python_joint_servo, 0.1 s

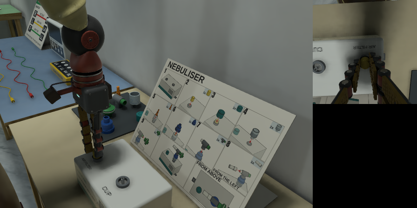R joints 3 -4 39 120 1 26 -3, 390 -16 131, -1 0 -100, 0 100 0, 18. Torso joints 249. Camera 198 -529 550, 52 70 -49, 81 -59 1
arm.servo_j([0.050, -0.078, 0.681, 2.089, 0.011, 0.456, -0.055])
arm.gripper.move(0.018)
torso.move(0.249)

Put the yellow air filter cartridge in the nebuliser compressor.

arm.servo_j([0.051, -0.074, 0.683, 2.087, 0.011, 0.452, -0.057])
arm.gripper.move(0.000)
